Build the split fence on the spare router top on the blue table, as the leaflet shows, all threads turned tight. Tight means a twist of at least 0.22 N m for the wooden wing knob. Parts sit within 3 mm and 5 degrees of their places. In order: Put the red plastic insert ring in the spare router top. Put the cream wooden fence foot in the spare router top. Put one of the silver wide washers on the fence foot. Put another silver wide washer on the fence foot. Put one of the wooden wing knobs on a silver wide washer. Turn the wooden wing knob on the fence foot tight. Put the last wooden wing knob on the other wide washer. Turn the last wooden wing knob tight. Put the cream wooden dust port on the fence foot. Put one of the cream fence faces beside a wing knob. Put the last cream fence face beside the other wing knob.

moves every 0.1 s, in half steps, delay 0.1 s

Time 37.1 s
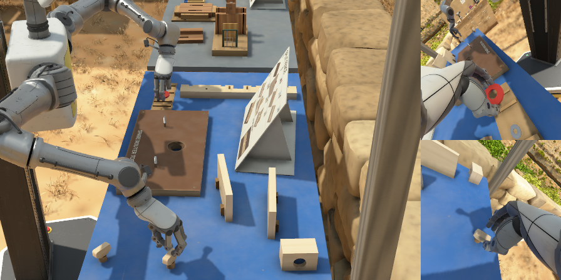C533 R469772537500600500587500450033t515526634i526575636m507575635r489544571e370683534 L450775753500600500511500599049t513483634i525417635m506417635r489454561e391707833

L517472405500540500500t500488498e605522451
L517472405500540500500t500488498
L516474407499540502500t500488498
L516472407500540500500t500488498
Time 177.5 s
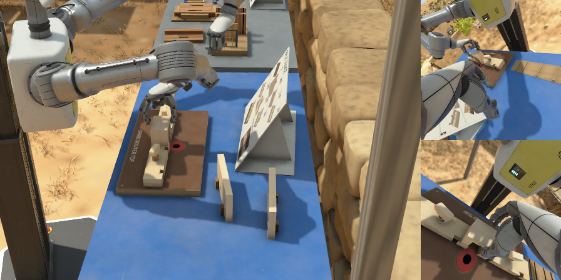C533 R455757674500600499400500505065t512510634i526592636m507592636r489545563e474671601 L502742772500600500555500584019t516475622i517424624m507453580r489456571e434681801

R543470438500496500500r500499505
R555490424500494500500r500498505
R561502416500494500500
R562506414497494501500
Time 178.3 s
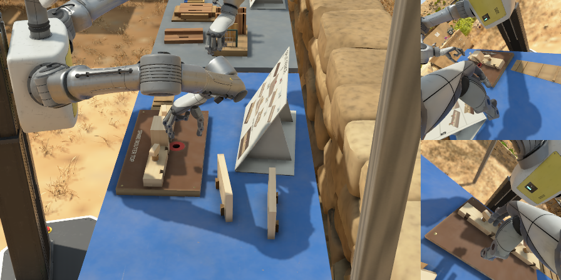C533 R479754643499600501400499498068t512509634i526593636m507593636r489543571e465671582 L502742772500600500554500584019t516475622i517424624m507453580r489456571e434681801

R562506414498494499500
R564506415498494499500
R564506415497494498500
R563506417497494498500
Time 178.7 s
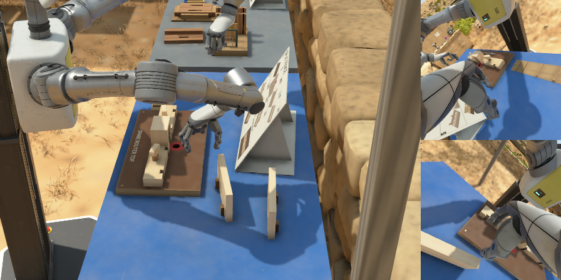C533 R492755626499600501400499494068t512509634i526593636m507593636r489543571e463673576 L502742772500600500554500584019t516475622i517424624m507453580r489456571e434681801

R559506419498494499500e508512506
R554506426498494499500
R540510445
R522518469497498498500
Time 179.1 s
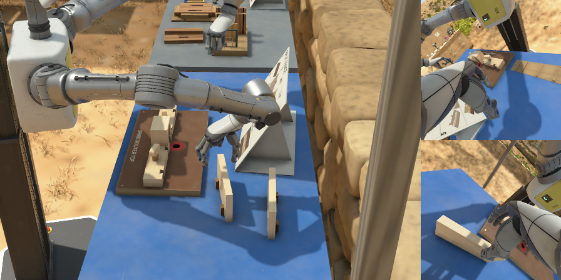C533 R505756610499600501400499490068t512509634i526593636m507593636r489543571e463676575 L502742772500600500554500584019t516475622i517424624m507453580r489456571e434681801

R509516487
hold
hold
hold
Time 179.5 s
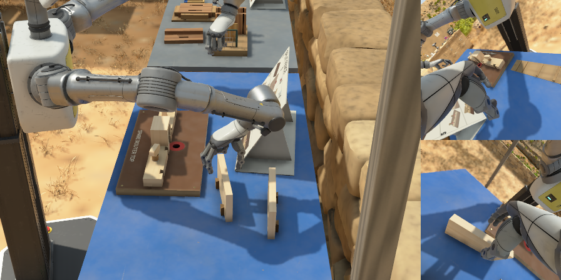C533 R507759607499600500401499490068t512509634i526593636m507593636r489543571e464678576 L502742772500600500554500584019t516475622i517424624m507453580r489456571e434681801

hold
R497498501
R496498502
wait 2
R499512502m500499500
R498526503t501504500i500496500m500496500
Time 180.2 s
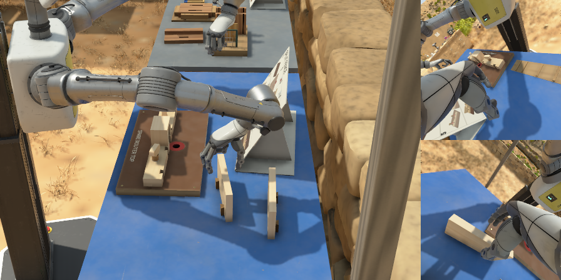C533 R507759607500600500401500490068t512509634i526593636m507593636r489543571e464678576 L502742772500600500554500584019t516475622i517424624m507453580r489456571e434681801

R499534504t501507500i500493500m500492500
R499530502t502510500i500490500m500490500
R499516502t502511500i500489500m500489500
R497504501t502510500i500495500m500494500
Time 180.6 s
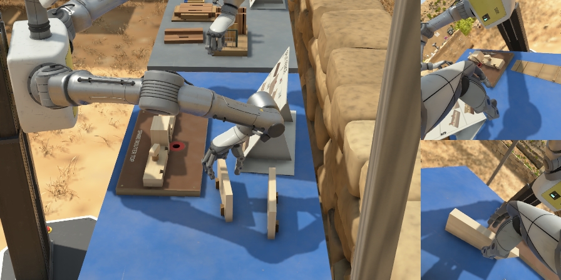C533 R507765608499600500401499490055t513515634i526586636m507586636r489543571e466681577 L502742772500600500554500584019t516475622i517424624m507453580r489456571e434681801

R497498501t500503500i500495500m500494500
Rt500502500i500497500
Rm500498500
Rt500501500m500498500
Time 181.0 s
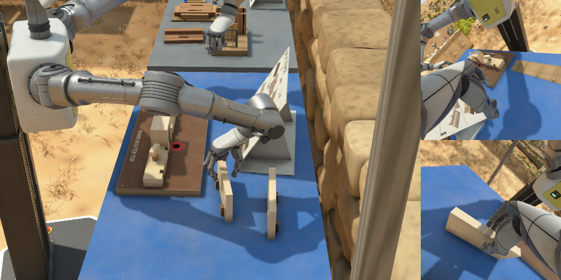C533 R507766608500600500401500490039t514522634i526578636m507577636r489543571e466681577 L502742772500600500554500584019t516475622i517424624m507453580r489456571e434681801

Rt500503500i500496500m500495500
Rt501505500i500494500m500494500
Rm500494500
Rt501505500i500494500m500494500
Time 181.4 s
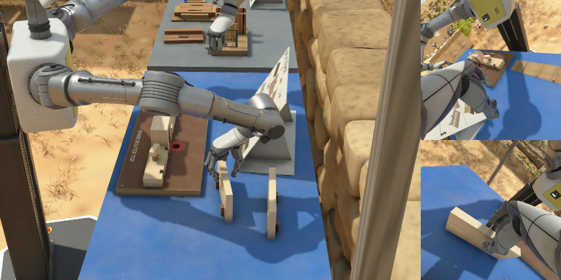C533 R507766608500600500401500490032t514525634i526574636m507573636r489543571e466681577 L502742772500600500554500584019t516475622i517424624m507453580r489456571e434681801

Rt501504500i500494500m500494500
Rt501504500i500494500m500494500
Rt501504500i500494500m500499499
Rt501504500i500494500
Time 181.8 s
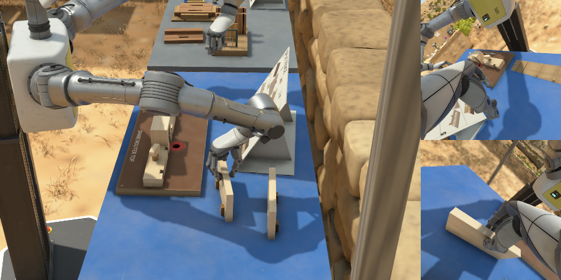C533 R507766608500600500401500490020t515530634i526567636m507566636r489543571e466681577 L502742772500600500554500584019t516475622i517424624m507453580r489456571e434681801

Rt500499500i500496500
Rt501508498i499495498m499494499r500500499
Rt502517495i498492496m499490497r500500497
R497498501500498500500t503525491i498489495m499488495
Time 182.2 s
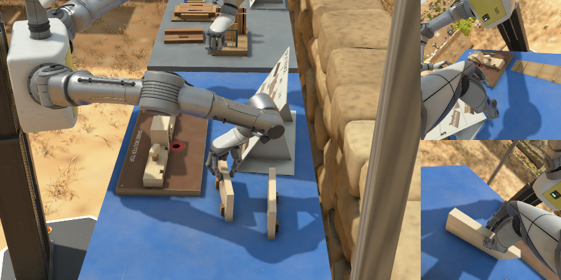C533 R507766608500600500401500490018t515531634i526564636m507565635r489543571e466681577 L502742772500600500554500584019t516475622i517424624m507453580r489456571e434681801

Rt502523492r500500497
Rt502523492m500489495r500500497
Rt502522493r500500497
Rt502522493r500500497
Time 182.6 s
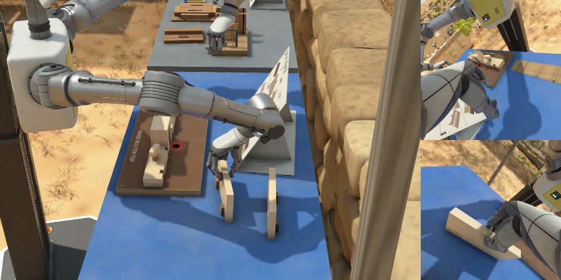C533 R507766608499600500401499489014t516533634i526564635m507564635r489543567e466681577 L502742772500600500555500584019t516475622i517424624m507453580r489456571e434681801

R497494501t502522493r500501497
R497480501t502522492r500501497
R496462502t502522492r500501497
R488446511500502500500t502522492r500501498
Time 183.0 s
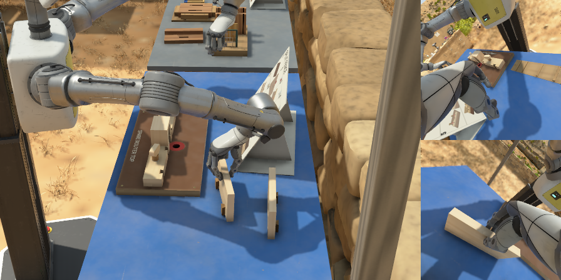C533 R507765608499600500401499489014t516533634i526563635m508564635r489544563e466681577 L502742771500600500554500584019t516475622i517424624m507453580r489456571e434681801

R474438523500504500500t502522493r500501498
R454450546500506500500t502522493r500501499
R435468562500508500500t502522493r500502499e490476498
R427480571500508500500t502522493e493480500
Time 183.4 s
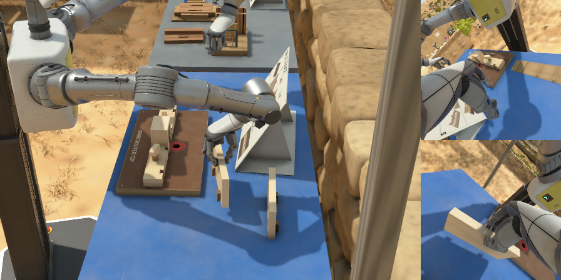C533 R502755612500600500400500491014t516533634i526563635m508564635r489545561e462675575 L502742771500600500554500584019t516475622i517424624m507453580r489456571e434681801

R424484571500510500500t502522493e496484502
R423486573502510501500t502522493m498488495e498488503
R421486572501510503500t502522492e502490508
R424486571501510503500t502522493e504490512
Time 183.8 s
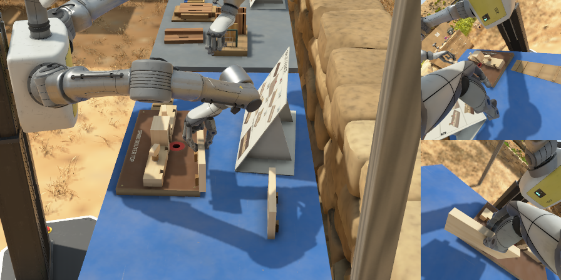C533 R487752627501600499400501498014t516533634i526563635m508564635r489547560e460670574 L502742772500600500554500584019t516475622i517424624m507453580r489456571e434681801

R424486567502508501500t502522492e505492513
R430492551503506502500t502522492e503494507
R437500534503504502500t502522492
R450506516t502522492
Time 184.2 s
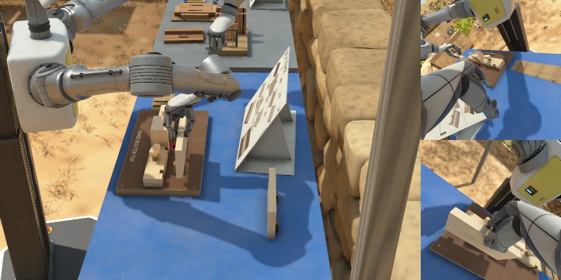C533 R472750640500600499400500503014t516533634i526563635m506563635r489547560e460668575 L502742772500600500554500584019t516475622i517424624m507453580r489456571e434681801

R464506507502502501500t502522492
R480502501t502522493
Rt502522493
Rt502522493
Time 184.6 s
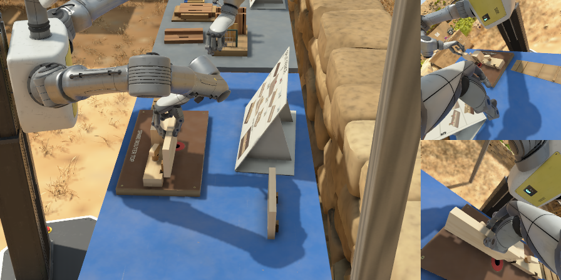C533 R464751642500600500400500505014t516533634i526563635m506563635r489547560e459668574 L502742772500600500555500584019t516475622i517424624m507453580r489456571e434681801

Rt502522492
R497498501t502522492
R492500502503500499500t502522492
R489500502504500498500t502522493
R492498502t502522493
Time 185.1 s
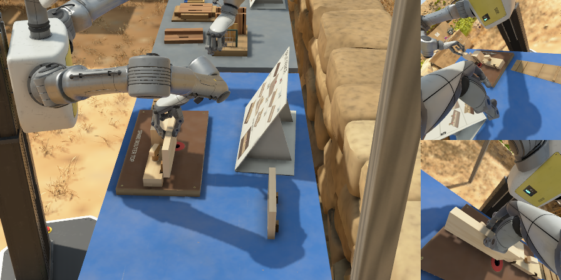C533 R463751643500600501400500505014t516533634i526563635m506563635r489547560e459668574 L502742772500600500554500584019t516475622i517424624m507453580r489456571e434681801

R494498501t502522493m500488494
R497502501t502522493
R497506501t502522493
R497506501t502522492
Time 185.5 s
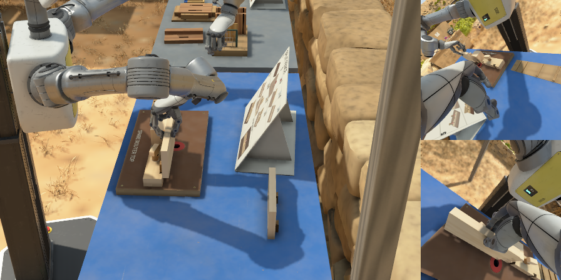C533 R462752643500600502400500505014t516532634i526563635m508563635r489547560e459669573 L502742772500600500554500584019t516475622i517424624m507453580r489456571e434681801

R497506501t502523492
Rt502522493
Rt502522493
Rt502522493
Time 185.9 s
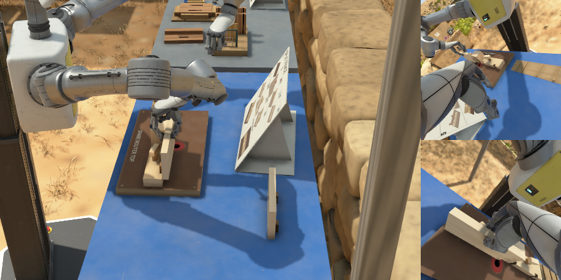C533 R462753643500600502400500505014t516532634i526563635m508563635r489547560e459669573 L502742771500600500555500584019t516475622i517424624m507453580r489456571e434681801

Rt502522493
R499500502t502522493
R499494502t502522493
R499488502t502522493i498490497
R503484499t502523493
R507486500t502523493
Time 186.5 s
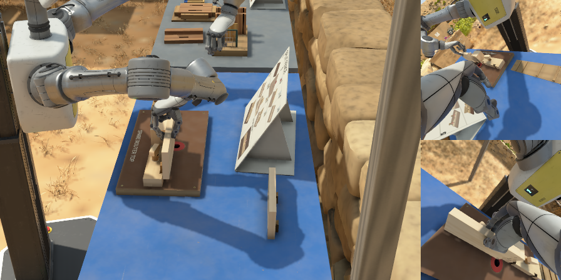C533 R463752643500600502400500505014t516532634i526563635m508563635r489547560e459669573 L502742772500600500554500584019t516475622i517424624m507453580r489456571e434681801

Rt502523492
R500496500t502523492m498488494
Rt502523492
Rt502523492
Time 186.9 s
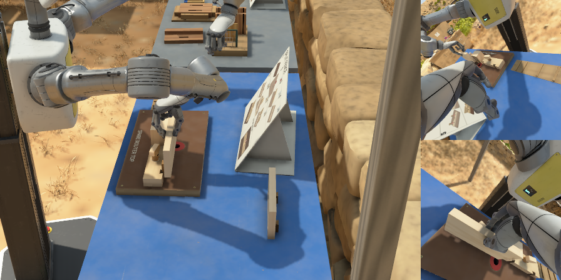C533 R464751643500600502400500505014t516532634i526563636m507563635r489547560e459668573 L502742772500600500554500584019t516475622i517424624m507453580r489456571e434681801

Rt502523492
R492498502497502498500t502523492
R487500501495504497500t502523493
R488500499t502523493
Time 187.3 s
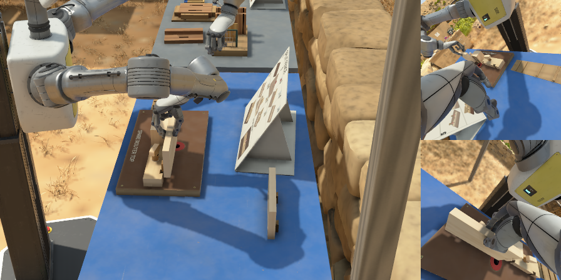C533 R464751643501600501400501505014t516533634i526563636m506563635r489547560e459668573 L502742772500600500554500584019t516475622i517424624m507453580r489456571e434681801

Rt502523492
R497502501t502523492
R497506501t502523492
R497506501t502523492
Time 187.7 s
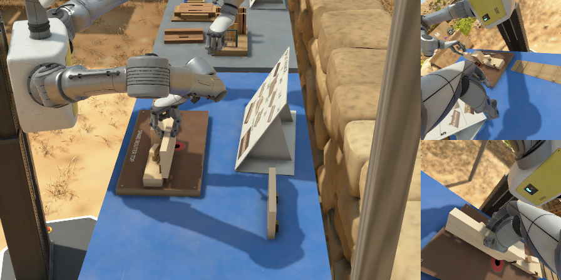C533 R462752643502600500400502507014t516532634i526563636m506563635r489547560e459668573 L502742772500600500554500584019t516475622i517424624m507453580r489456571e434681801

R497504501t502523492
R497504501t502523492
R498502499t502523492
Rt502523492
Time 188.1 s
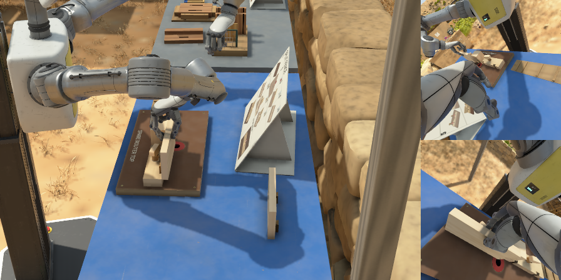C533 R462754643502600499400502507014t516532634i526563636m506563635r489547560e459669574 L502742772500600500554500584019t516475622i517424624m507453580r489456571e434681801

Rt502523492
R497498501t502523492
R497506501t502523492
R497516501t502523492
